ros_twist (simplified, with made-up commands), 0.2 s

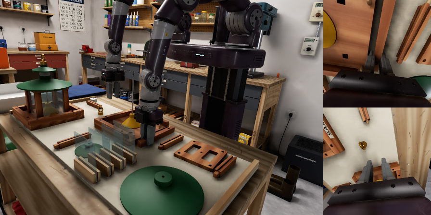R 420 -200 912, 0 0 -100, -100 -9 0, 27. L 430 123 827, 0 0 -100, -24 97 0, 18. Base. Camera 810 690 1175, -58 -75 -31, -80 59 7

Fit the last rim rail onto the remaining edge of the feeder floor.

right_twist: {linear: {x: 0.000, y: 0.000, z: 0.000}, angular: {x: 0.00, y: 0.00, z: 0.00}}
right_gripper: {position: 0.027}
left_twist: {linear: {x: 0.000, y: -0.002, z: 0.035}, angular: {x: 0.00, y: 0.00, z: 0.00}}
left_gripper: {position: 0.000}
cmd_vel: {linear: {x: 0.000, y: 0.000}, angular: {z: 0.00}}
